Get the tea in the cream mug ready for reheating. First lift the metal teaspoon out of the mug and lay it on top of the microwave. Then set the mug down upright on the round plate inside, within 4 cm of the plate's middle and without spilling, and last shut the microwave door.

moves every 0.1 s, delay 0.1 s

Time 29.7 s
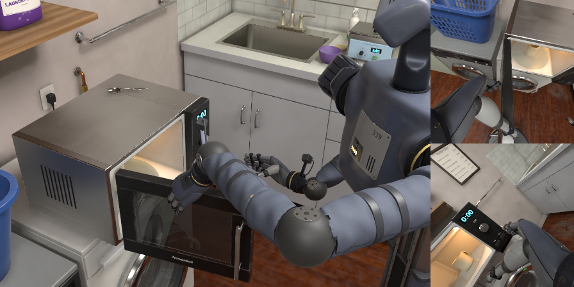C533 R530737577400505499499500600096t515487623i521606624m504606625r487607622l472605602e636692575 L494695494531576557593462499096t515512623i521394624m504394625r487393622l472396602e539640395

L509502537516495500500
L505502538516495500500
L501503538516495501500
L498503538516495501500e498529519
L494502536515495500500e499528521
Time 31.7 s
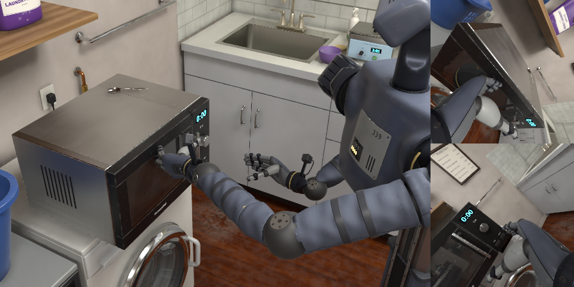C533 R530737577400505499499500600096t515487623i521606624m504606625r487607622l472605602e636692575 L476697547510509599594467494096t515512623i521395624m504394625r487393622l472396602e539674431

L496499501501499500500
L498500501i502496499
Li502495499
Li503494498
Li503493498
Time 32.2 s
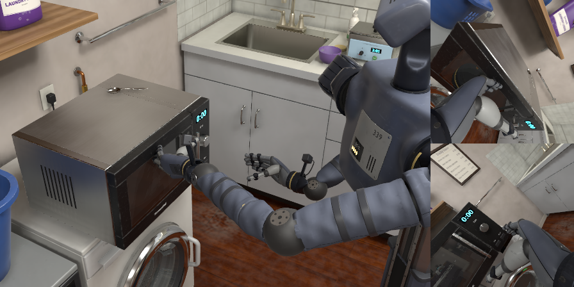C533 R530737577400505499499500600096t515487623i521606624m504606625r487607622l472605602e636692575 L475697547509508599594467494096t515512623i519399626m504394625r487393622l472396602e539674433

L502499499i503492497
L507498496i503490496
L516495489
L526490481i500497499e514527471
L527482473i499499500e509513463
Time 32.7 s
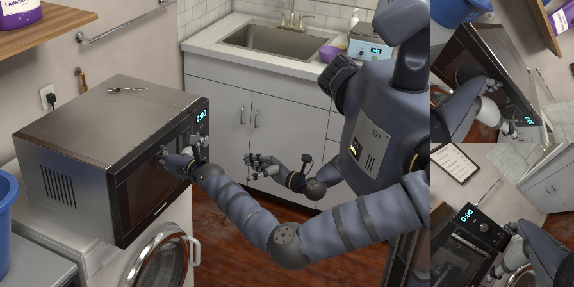C533 R530737577400505499499500600096t515487623i521606624m504606625r487607622l472605602e636692575 L480696544509508599594467494096t515512623i522394624m504394625r487393622l472396602e541680429

L521474469i499500500e502496461
L513476473
L506483482
L503490491
hold
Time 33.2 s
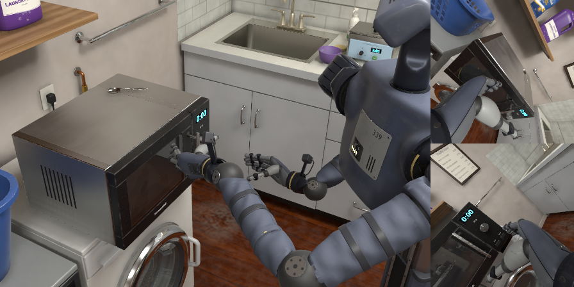C533 R530737577400505499499500600096t515487623i521606624m504606625r487607622l472605602e636692575 L489685531509508599594468495096t515512623i521394624m504394625r487393622l472396602e544682412

L501499500
hold
hold
hold
hold
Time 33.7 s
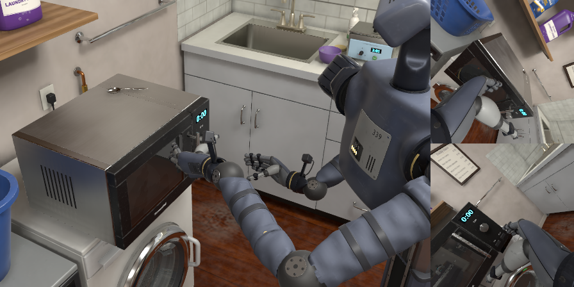C533 R530737577400505499499500600096t515487623i521606624m504606625r487607622l472605602e636692575 L489684531509508599594467494096t515512623i521394624m504394625r487393622l472396602e544681411

hold
hold
hold
hold
hold
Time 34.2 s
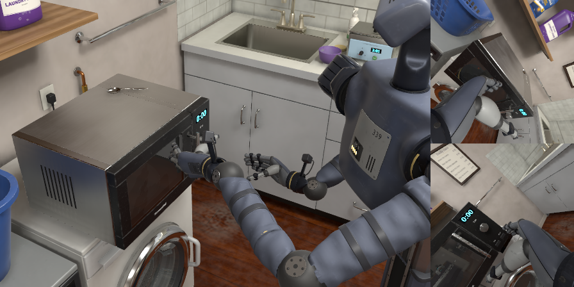C533 R530737577400505499499500600096t515487623i521606624m504606625r487607622l472605602e636692575 L489684531509508599594467494096t515512623i521394624m504394625r487393622l472396602e544681411

hold
hold
hold
hold
hold
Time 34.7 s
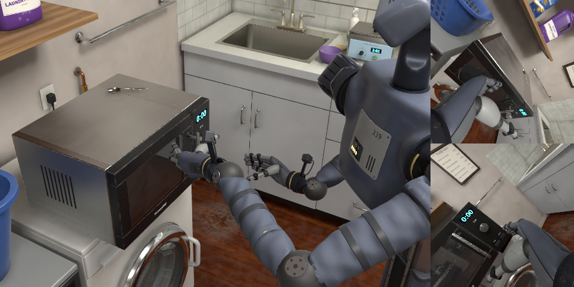C533 R530737577400505499499500600096t515487623i521606624m504606625r487607622l472605602e636692575 L489684531509508599594467494096t515512623i521394624m504394625r487393622l472396602e544681411

done
